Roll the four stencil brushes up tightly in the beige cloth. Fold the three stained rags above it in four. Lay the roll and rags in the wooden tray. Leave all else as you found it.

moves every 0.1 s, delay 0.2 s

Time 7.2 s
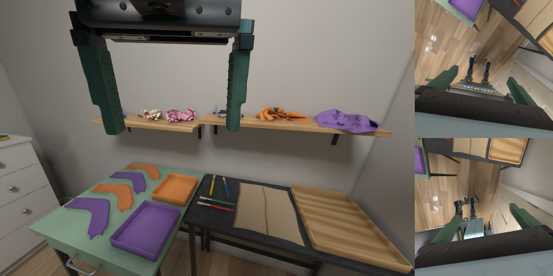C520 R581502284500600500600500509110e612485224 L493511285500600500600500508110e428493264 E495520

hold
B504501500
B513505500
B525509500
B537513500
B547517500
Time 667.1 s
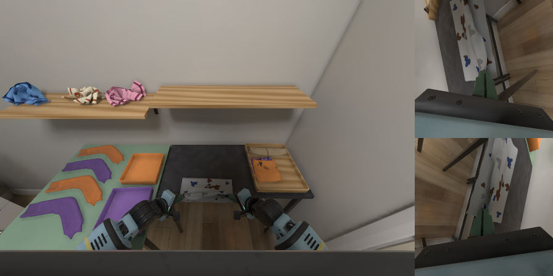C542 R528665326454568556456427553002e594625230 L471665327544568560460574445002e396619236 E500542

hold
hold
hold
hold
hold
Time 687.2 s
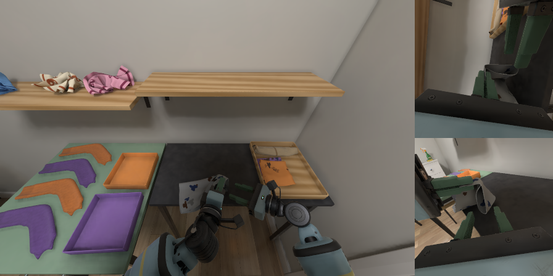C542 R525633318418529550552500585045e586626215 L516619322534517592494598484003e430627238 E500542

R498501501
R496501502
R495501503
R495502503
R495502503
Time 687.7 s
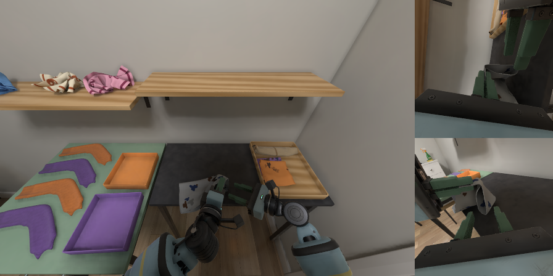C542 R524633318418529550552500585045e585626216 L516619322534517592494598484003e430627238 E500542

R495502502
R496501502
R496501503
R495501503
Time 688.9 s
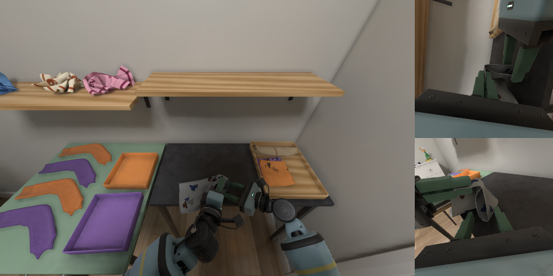C542 R517635322418529550552500585045e581627220 L516619322534518592494598484003e430627238 E500542

R496502502
R497501502
R498500501
hold
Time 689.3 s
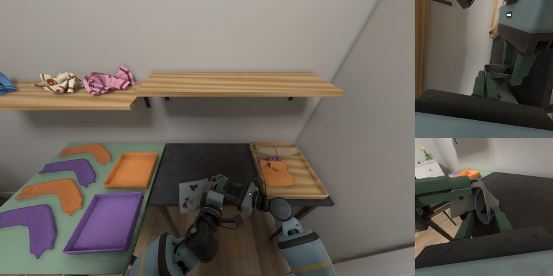C542 R516636323418529550552500585045e580627221 L516619322534518592494598484003e430627238 E500542

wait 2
R501501500
R501502500
R501504499
R501504499
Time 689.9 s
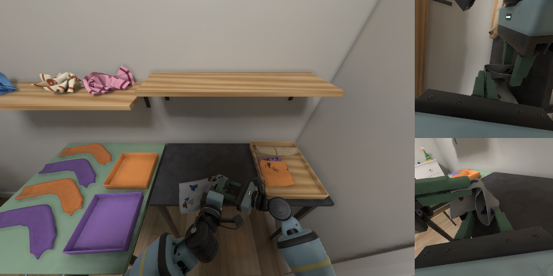C542 R515636323418529550552500585045e579627221 L516619322534517592494598484003e430627238 E500542

R501503499
R501503500
hold
hold
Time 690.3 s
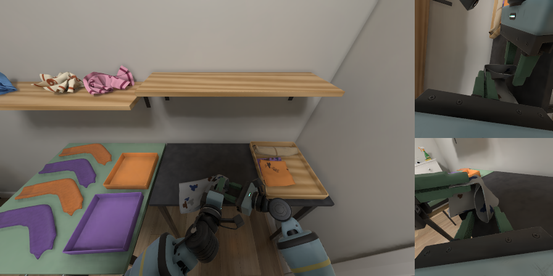C542 R516637323418529550552500585045e580627220 L516619322534518592494598484003e430627238 E500542

hold
R500500500500500500495
hold
R500500500500500500495
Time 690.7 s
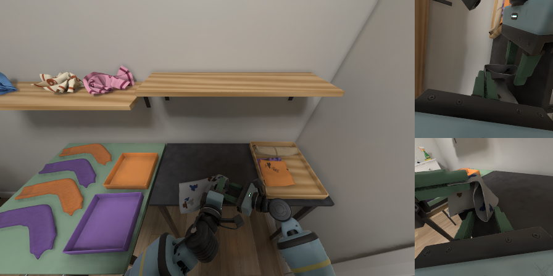C542 R516638323418529550552500585043e580627220 L516619322534517592494598484003e430627238 E500542

hold
R500500500500500500495
hold
R500500500500500500495
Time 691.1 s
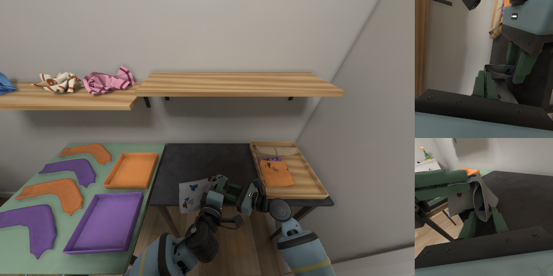C542 R516638323418529550552500585035e580627220 L516619322534518592494598484003e430627238 E500542

hold
R500500500500500500495
hold
R500500500500500500495
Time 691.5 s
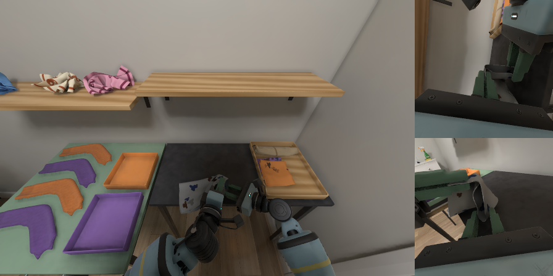C542 R516638323418529550552500585025e580627220 L516619322534518592494598484003e430627238 E500542

hold
R500500500500500500495
hold
R500500500500500500497
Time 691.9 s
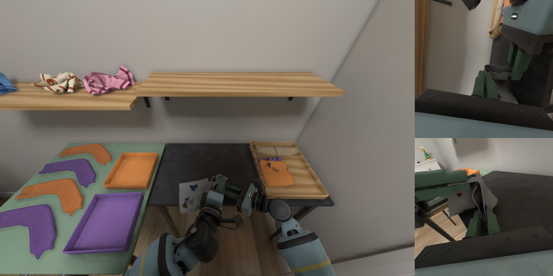C542 R516638323418529550552500585009e580627220 L516619322534518592494598484003e430627238 E500542

hold
R500500500500500500497
hold
hold
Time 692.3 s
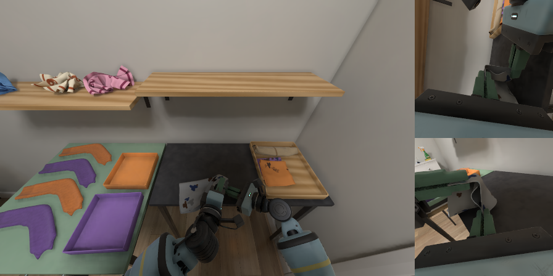C542 R516638323418529550552500585003e580627220 L516619322534518592494598484003e430627238 E500542

hold
hold
R500500500500500500505
hold
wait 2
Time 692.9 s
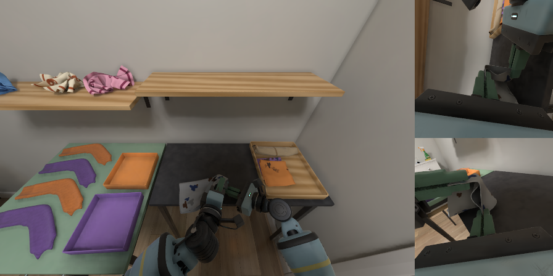C542 R516638323418529550552500585002e580627220 L516619322534518592494598484003e430627238 E500542

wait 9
R502497501502500497500 L500497500499501501500
R504493502505500494500e501500500 L500495501499503502500
R507490504508500491500 L500492503498504502500
R509488505510500489500 L500490503497505503500
R510486505511500488500 L500488503496506504500
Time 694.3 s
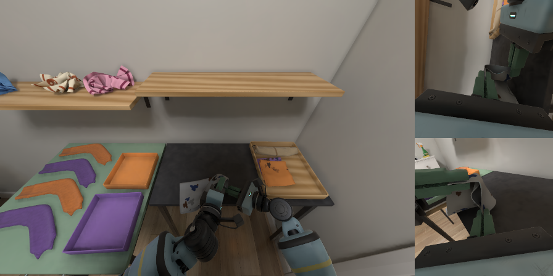C542 R517636323420531551552493585002e580627221 L516617323536519591491598483003e428626241 E500542

R510486505511501488500 L500488502496507504500
R510485505511501488500 L500488503496506503500
R511484506511500488500 L501488504497506503500
R512483507511501488500 L503487505497506505500
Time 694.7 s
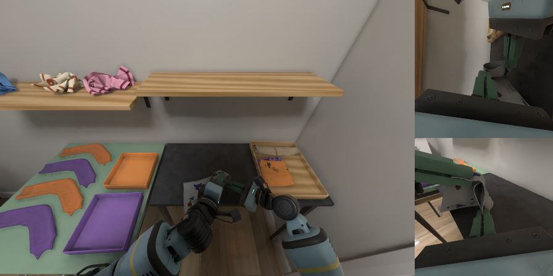C542 R521631325426536557550473582002e583626221 L516613324543525587485597479003e425623247 E500542

R513481508510501487500 L505487506497506506500
R514479508509502487500e504498509 L507485506497507506500
R514478509509502486500e503498511 L508485507496507505500
R514477509509502486500e505497513 L507485508496506505500
